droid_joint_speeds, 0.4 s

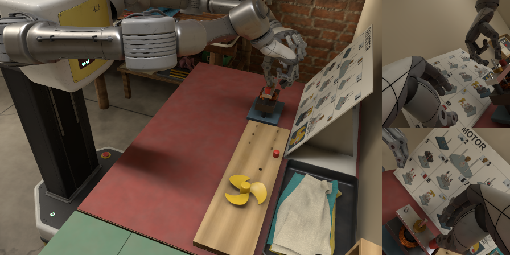R joints 100 27 -89 94 64 -63 79, 682 133 142, 0 0 -100, 94 34 0, 22, tips 15 31 134, 25 69 135, 6 70 135, -11 44 71. L joints 26 68 -18 102 124 -27 -43, 690 326 119, 45 -58 -69, -54 43 -72, 39, tips 14 -23 134, 25 -79 136, 7 -79 135, -11 -80 132. Torso joints 563. Base. Camera 785 -778 677, -30 72 -63, 92 39 1

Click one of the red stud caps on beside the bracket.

[-0.01, 0.00, 0.00, 0.01, -0.01, 0.00, 0.01, 0.79, 0.000, 0.000, 0.000, 0.000, 0.000, 0.000, 0.000, 0.000, 0.000, 0.000, 0.000, 0.000, 0.00, 0.00, 0.00, 0.00, 0.00, 0.00, 0.00, 0.62, 0.000, 0.000, 0.000, 0.000, 0.000, 0.000, 0.000, 0.000, 0.000, 0.000, 0.000, 0.000, 0.000, 0.000, 0.000, 0.000]
